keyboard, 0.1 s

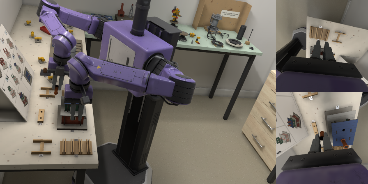R -218 707 1077, -9 100 -2, 98 9 20, 14. L -98 680 860, 0 100 0, -98 0 -20, 15. Base. Camera 863, 10 53 84, 98 -19 0

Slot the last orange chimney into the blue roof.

R> d13 r11 w2 j1 x14
